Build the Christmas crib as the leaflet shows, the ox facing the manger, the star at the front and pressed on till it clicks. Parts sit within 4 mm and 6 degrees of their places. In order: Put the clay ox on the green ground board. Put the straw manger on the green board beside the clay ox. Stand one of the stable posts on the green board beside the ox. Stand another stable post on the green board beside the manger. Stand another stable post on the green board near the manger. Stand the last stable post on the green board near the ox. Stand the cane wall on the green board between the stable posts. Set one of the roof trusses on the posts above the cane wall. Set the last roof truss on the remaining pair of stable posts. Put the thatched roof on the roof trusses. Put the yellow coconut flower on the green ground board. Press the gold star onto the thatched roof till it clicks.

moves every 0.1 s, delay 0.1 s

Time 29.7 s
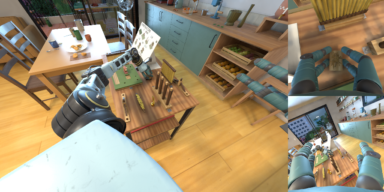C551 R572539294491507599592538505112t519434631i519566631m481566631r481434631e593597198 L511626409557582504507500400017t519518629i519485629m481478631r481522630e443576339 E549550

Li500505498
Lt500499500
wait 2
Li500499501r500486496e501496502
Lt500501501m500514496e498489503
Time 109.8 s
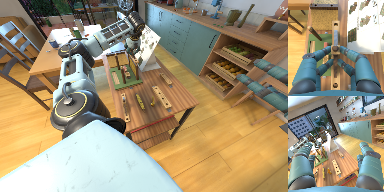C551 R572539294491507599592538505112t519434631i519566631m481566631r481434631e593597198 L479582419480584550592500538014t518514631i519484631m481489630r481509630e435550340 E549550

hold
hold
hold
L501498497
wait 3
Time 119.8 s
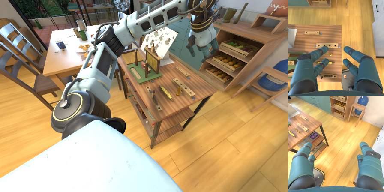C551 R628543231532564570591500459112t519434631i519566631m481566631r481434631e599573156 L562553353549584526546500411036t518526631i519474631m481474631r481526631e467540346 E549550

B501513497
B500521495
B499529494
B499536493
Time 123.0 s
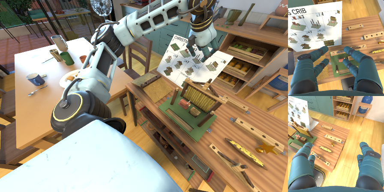C551 R628543231532564570591500459112t519434631i519566631m481566631r481434631e598573156 L562553353548584525546500411036t518526631i519474631m481474631r481526631e466540346 E549550

hold
hold
E489500
E464500
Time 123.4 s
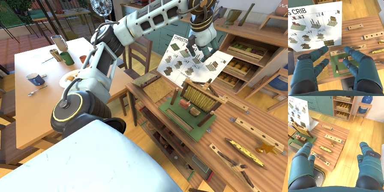C551 R628543232531564570591500459112t519434631i519566631m481566631r481434631e598573157 L561553354548584526547500412036t518526631i519474631m481474631r481526631e465540345 E549550

E430500
E398500
E376500
E368500
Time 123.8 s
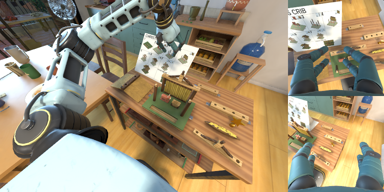C551 R621543270509564576599500488112t519434631i519566631m481566631r481434631e616573189 L522553366538584539571500429036t518526631i519474631m481474631r481526631e433540330 E532550

E376500
E399500
E433500
hold
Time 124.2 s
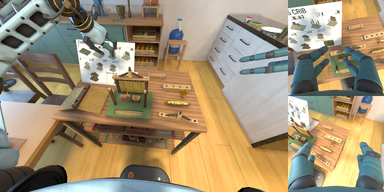C551 R587543324471564571593500538112t519434631i519566631m481566631r481434631e621573251 L453553360515584553596500473036t518526631i519474631m481474631r481526631e393540285 E503550

hold
hold
hold
hold
hold
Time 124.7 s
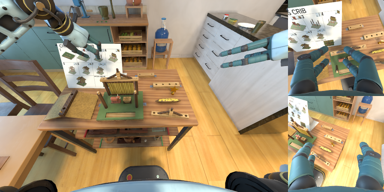C551 R579543331466564568589500545112t519434631i519566631m481566631r481434631e619573260 L443553356510584554598500481036t518526631i519474631m481474631r481526631e389540277 E498550

L505503497500502500500
L511507495500506500500
L522513491500511500500
L532518488500515500500
L540523485500519500500
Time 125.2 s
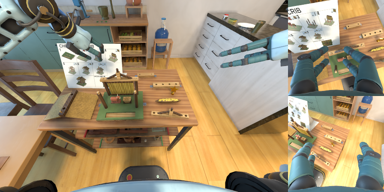C551 R579543331466564568589500545112t519434631i519566631m481566631r481434631e619573260 L448556354515584553596500473036t518526631i519474631m481474631r481526631e389541277 E498550

L545526483500522500500
L547527482500523499500
L548528482500523499500
L548528482500523499500
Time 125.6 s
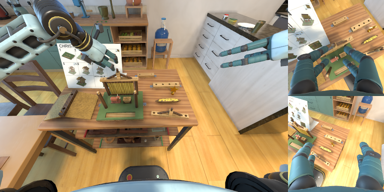C551 R579543331466564568589500545112t519434631i519566631m481566631r481434631e619573260 L462564349526584548588501452036t518526631i519474631m481474631r481526631e390544280 E498550

L548528482500523500500
L548528482500523500500
L548528483500523499500
L548528483500524499500e520510516
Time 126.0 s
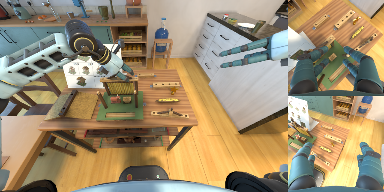C551 R579543331466564568589500545112t519434631i519566631m481566631r481434631e619573260 L480574343538584539571501429036t518526631i519474631m481474631r481526631e395548285 E498550

L547527483500524499500e522510517
L547528483500523500500
L548528482500523499500
L548528483500523499500
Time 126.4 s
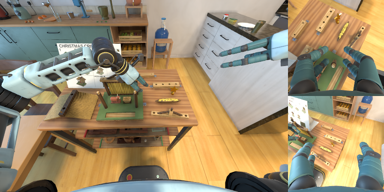C551 R579543331466564568589500545112t519434631i519566631m481566631r481434631e619573260 L497584337548584526547501412036t518526631i519474631m481474631r481526631e403552291 E498550

L548527483500523499500
L548528483500523500500
L548528483500523500500
L546527484500522499500
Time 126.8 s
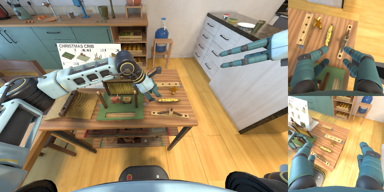C551 R579543331466564568589500545112t519434631i519566631m481566631r481434631e619573260 L517596330553584509517500401036t518526631i519474631m481474631r481526631e419559298 E498550

L542527485500520499500
L533523488500516499500
L524520491501511500500
L512514495501506500500
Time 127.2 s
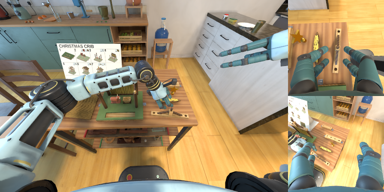C551 R579543331466564568589500545112t519434631i519566631m481566631r481434631e619573260 L531604325554584497495499400036t518526631i519474631m481474631r481526631e429563300 E498550

L505510497
hold
hold
hold
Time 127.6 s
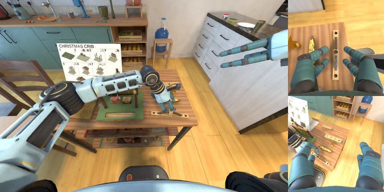C551 R579543331466564568589500545112t519434631i519566631m481566631r481434631e619573260 L534609324554584494490500401036t518526631i519474631m481474631r481526631e433565300 E498550

hold
L499503499
L498507499
L498515499
L498521499
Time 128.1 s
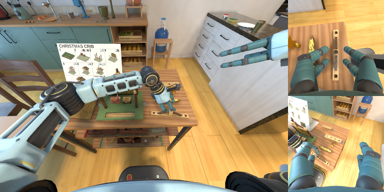C551 R579543331465564568589500545112t519434631i519566631m481566631r481434631e619573260 L534610324554584495490500401036t518526631i519474631m481474631r481526631e433567300 E498550

L498525499
L499526499
L499525499
L499522499t500494500i500506500m500506500r500494500
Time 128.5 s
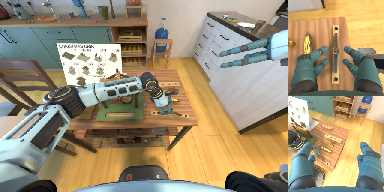C551 R579543331465564568589500545112t519434631i519566631m481566631r481434631e619573260 L534618324554584494490500401036t518526631i519474631m481474631r481526631e433570299 E498550

L499516499t500488500i500513500m500512500r500488500
L499509499t500488500m500512500r500488500
L499504499t500491500m500509500r500491500
Lt500497499i500506498m500506498r500494498
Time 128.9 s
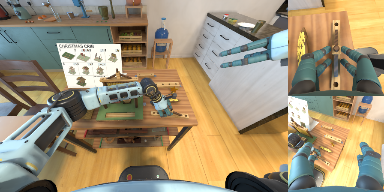C551 R579543331466564568589500545112t519434631i519566631m481566631r481434631e619573260 L534625324554584495490500401018t518517631i519483631m481482631r481518631e433573298 E498550

Lt500492496i500514494m500511495r500489495
Lt500488494i500521490m500517491r500483491
Lt500487494
L499500499m500513494r500487494
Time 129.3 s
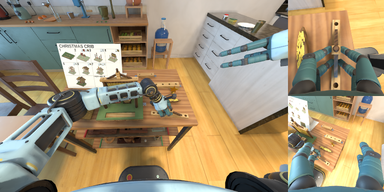C551 R579543331465564568589500545112t519434631i519566631m481566631r481434631e619573260 L534625324554584495490500401015t519515631i519485631m481489629r481511629e433573298 E498550

hold
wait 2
L499496499
L497491498
L493480496
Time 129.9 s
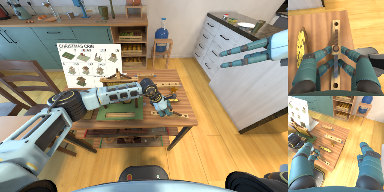C551 R579543331465564568589500545112t519434631i519566631m481566631r481434631e619573260 L534624324554584495490500400014t519515630i519485631m481489629r481510629e433573298 E498550

L487469494
L479457491500499499500
L472450488500498499500
L468445486500497500500
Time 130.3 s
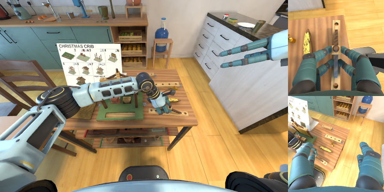C551 R579543331465564568589500545112t519434631i519566631m481566631r481434631e619573260 L529613322554584495491500400014t519515630i519485631m481489629r481510629e428569298 E498550

L465444485
L464444485499498500500
L461447485499498500500
L455454486499498500500
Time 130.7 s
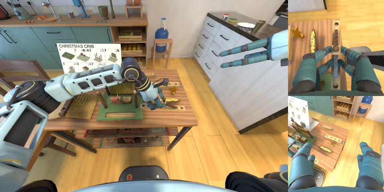C551 R579543331465564568589500545112t519434631i519566631m481566631r481434631e619573260 L517594318555584498494501400014t519515630i519485631m481489629r481510629e416561297 E498550

L449462488499498500500
L444471494499498500500
L441477502499498500500
L440483513500498501500e463494471
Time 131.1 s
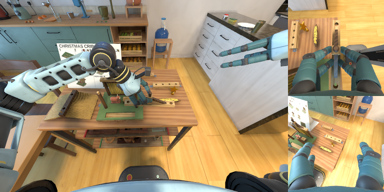C551 R579543331465564568589500545112t519434631i519566631m481566631r481434631e619573261 L496580315555583499498500400014t519515630i519485631m481489629r481510629e398555287 E498550

L440488522500498501500
L441493530500498501500
L442498534499498500500
L446503534499498500500
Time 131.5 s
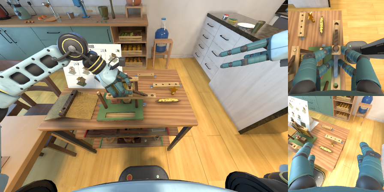C551 R579543331465564568589500545112t519434631i519566631m481566631r481434631e619573261 L476578325555584500500500400014t519515630i519485631m481489629r481510629e389555279 E498550

L451506531500498500500
L462509524500498501500
L474510517
L486509509i500520490m500512495
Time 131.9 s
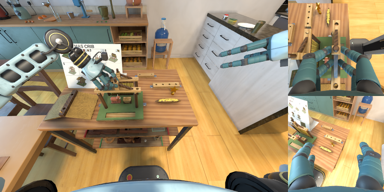C551 R579543331466564568589500545112t519434631i519566631m481566631r481434631e619573260 L462580334555584501502499400014t519515630i519485631m481489629r481510629e386556275 E498550

L493507503
L498504500501499500500
hold
hold
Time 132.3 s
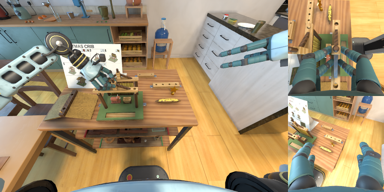C551 R579543331466564568589500545112t519434631i519566631m481566631r481434631e619573260 L460582335555584502503500400014t519515630i519485631m481489629r481510629e386557275 E498550

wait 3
L500499499
hold
hold
L500500499
L500502499
L500504499
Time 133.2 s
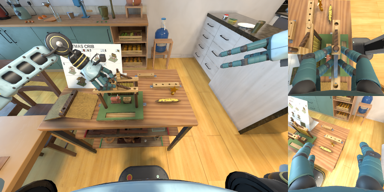C551 R579543331466564568589500545112t519434631i519566631m481566631r481434631e619573260 L460582335555584502503500400014t519515630i519485631m481489629r481510629e386557275 E498550

L500506499
L500506499
L500506498
L499506498
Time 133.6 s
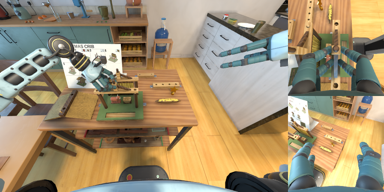C551 R579543331466564568589500545112t519434631i519566631m481566631r481434631e619573260 L460585335555584502503500400014t519515630i519485631m481489629r481510629e386558275 E498550

L499506498
L499505499
L500505499
L500504499
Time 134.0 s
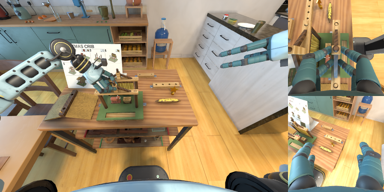C551 R579543331466564568589500545112t519434631i519566631m481566631r481434631e619573260 L460587335555584502503500400014t519515630i519485631m481489629r481510629e386558274 E498550

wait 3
Lt500494498i500511496m500506498r500494498
Lt500501500i500500501m500499500r500499500
Lt500502500i500498500m500498500r500502500
Lt500504500i500496500m500496500r500504500
Lt500507500i500493499m500491500r500509500
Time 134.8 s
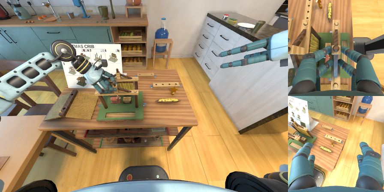C551 R579543331466564568589500545112t519434631i519566631m481566631r481434631e619573261 L460588335555584502503500400018t519517630i519483631m481488629r481512629e385559274 E498550

Lt500507500i500493499m500490501r500511501
Lt500504500i500495500
Lm500495501r500505501
Lt500500501
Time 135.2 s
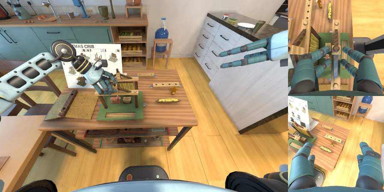C551 R579543331466564568589500545112t519434631i519566631m481566631r481434631e619573260 L460588335555584502503500400031t519524630i519476631m481478630r481522630e385559274 E498550

Lr500501501
Lr500501501
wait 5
L498496499
L496492499
L491485499500499500500
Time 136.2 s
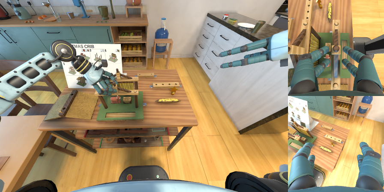C551 R579543331466564568589500545112t519434631i519566631m481566631r481434631e619573260 L460587335555584502503500400032t519524631i519476631m481477631r481524631e385559274 E498550

L487481499500497501500t500506500i500495501m500494501r500506500
L481483499499493501500i500494501m500493501
L476490499498489502500i500495500m500494500
L470499499497484503500
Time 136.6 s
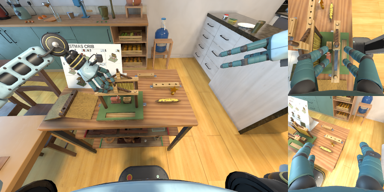C551 R579543331466564568589500545112t519434631i519566631m481566631r481434631e619573260 L456582335554584504507500400039t519528631i519473631m481473631r481527631e384557273 E498550

L467506499496481504500
L465510499495478504500
L465511500495478504500
L465512500496477504500
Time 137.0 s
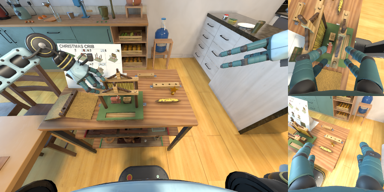C551 R579543331465564568589500545112t519434631i519566631m481566631r481434631e619573261 L443584335548587512532495405043t519530631i519470631m481470631r481530631e379556264 E498550

L466512500496477504500
L465512500496477505500
L465512500495478505500
L465512500495478505500
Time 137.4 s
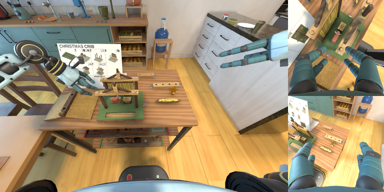C551 R579543331465564568589500545112t519434631i519566631m481566631r481434631e619573261 L431588336539590520558493419043t519530631i519470631m481470631r481530631e376555257 E498550

L465512500496477504500
L466512500496477505500
L466511500496477505500
L466511500496478505500
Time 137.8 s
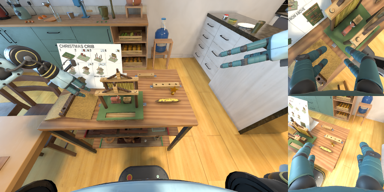C551 R579543331466564568589500545112t519434631i519566631m481566631r481434631e619573261 L418593337528593524578492438043t519530631i519470631m481470631r481530631e375555253 E498550

L465511500496478504500
L465512500496477504500
L465512500496477504500
L466512500495477505500
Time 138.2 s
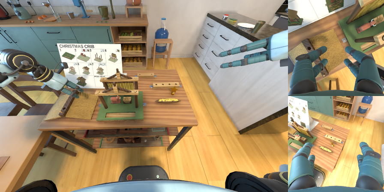C551 R579543331466564568589500545112t519434631i519566631m481566631r481434631e619573261 L405597337517595525593494463043t519530631i519470631m481470631r481530631e374555250 E498550

L466512501495478505500
L468512501496479505500
L470513501497480504500
L476513500497484503500
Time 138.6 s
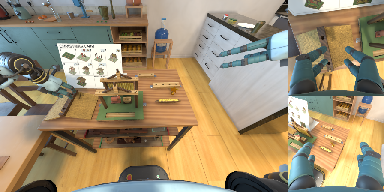C551 R579543331466564568589500545112t519434631i519566631m481566631r481434631e619573261 L393602338505597523599497489043t519530631i519470631m481470631r481530631e374555250 E498550

L482512499498488503500
L490510499499493502500
L495507499
hold
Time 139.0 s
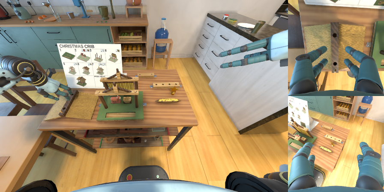C551 R579543331466564568589500545112t519434631i519566631m481566631r481434631e619573261 L387606338500598521600500503043t519530631i519470631m481470631r481530631e374556251 E498550

L500501499
hold
hold
L500503500
L500508500
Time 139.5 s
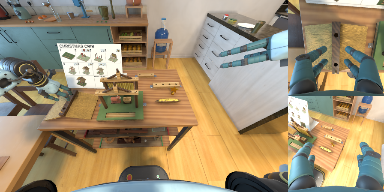C551 R579543331466564568589500545112t519434631i519566631m481566631r481434631e619573261 L387607338499598521600500503043t519530631i519470631m481470631r481530631e374556251 E498550

L500516500e500501502
L500522499e500500501
L500525499
L500523499t500493500i500506500m500506500r500494500
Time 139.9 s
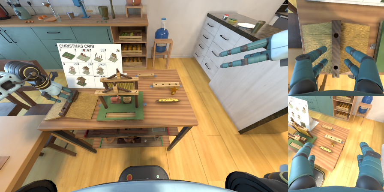C551 R579543331466564568589500545112t519434631i519566631m481566631r481434631e619573261 L387611338499598521600500503043t519530631i519470631m481470631r481530631e374556251 E498550

L501518499t500487500i500512500m500512500r500488500
L501511499t500487500i500512500r500488500
L500506499t500494500i500510500m500511500r500493500
Li500502500m500505500r500494500
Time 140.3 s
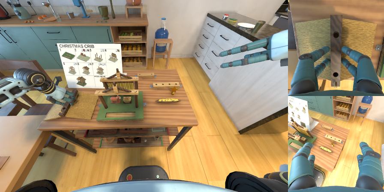C551 R579543331466564568589500545112t519434631i519566631m481566631r481434631e620573261 L387619338499598521600500503024t519519632i519479631m481478631r481521631e374557251 E498550

Lt500492497i500510496m500510497r500489496
Lt500484494i500520492m500520492r500478491
Lt500480491i500527487m500527487r500472486
hold
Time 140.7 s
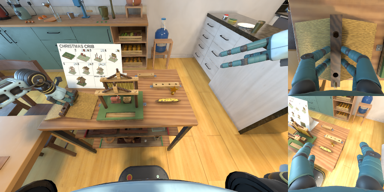C551 R579543331466564568589500545112t519434631i519566631m481566631r481434631e619573261 L387619338499598521600500503021t519518631i519481631m481480631r481519631e374557252 E498550

Li500527487r500474488
Li500528486m500527487
Lt500481492r500474488
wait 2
L500498499
L501493500
L503481502
L506468503
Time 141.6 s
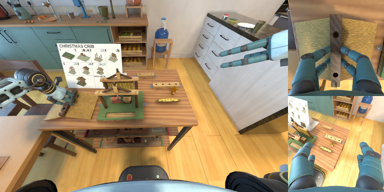C551 R579543331466564568589500545112t519434631i519566631m481566631r481434631e620573261 L387618338499598520600500503020t519517631i519481631m481481631r481517630e374557252 E498550

L510456506
L514447509
L516441512
L516439512
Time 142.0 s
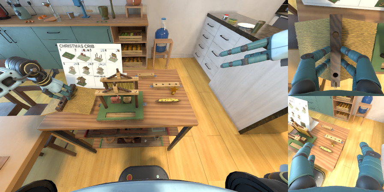C551 R579543331466564568589500545112t519434631i519566631m481566631r481434631e620573261 L390605340499598521600500503020t519517631i519481631m481481631r481517630e375555254 E498550

L517439512
L517439512
L517438513
L517439513e518478530
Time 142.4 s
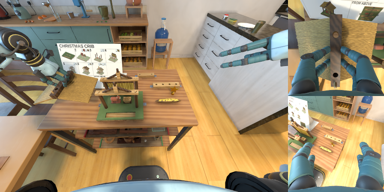C551 R579543331466564568589500545112t519434631i519566631m481566631r481434631e620573260 L396581346499598521600500503020t519517631i519481631m481481631r481517630e380550265 E498550

L519441513
L522445513
L529455515
L536467517e528476528
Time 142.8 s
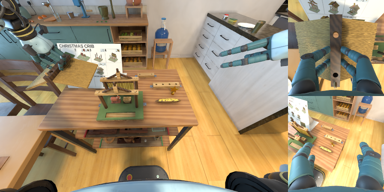C551 R579543331466564568589500545112t519434631i519566631m481566631r481434631e620573260 L402562350499598520600500503020t519517631i519481631m481481631r481517630e385544273 E498550

L546480516e527480524
L554490512e525483520
L559498504e521487515
L560503497e518492513
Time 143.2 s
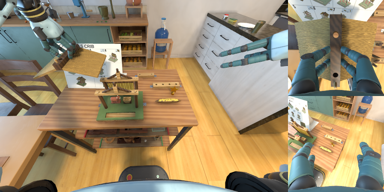C551 R579543331466564568589500545112t519434631i519566631m481566631r481434631e619573260 L417554356499598520600500504020t519517631i519481631m481481631r481517630e394536281 E498550

L560508491e515497511
L559513488
L558520485
L556524484
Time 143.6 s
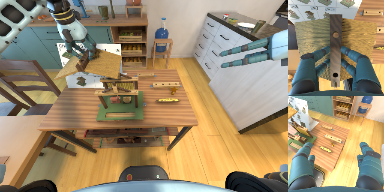C551 R579543331466564568589500545112t519434631i519566631m481566631r481434631e619573260 L439556354498598521600501504020t519517631i519481631m481481631r481517630e400534286 E498550

L552525485
L546524486
L535521489
L523518492
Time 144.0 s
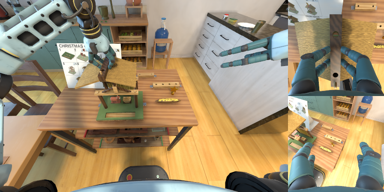C551 R579543331466564568589500545112t519434631i519566631m481566631r481434631e619573260 L458565350499598521600501504020t519517631i519481631m481481631r481517630e405537290 E498550

L512513495
L504508497
hold
hold
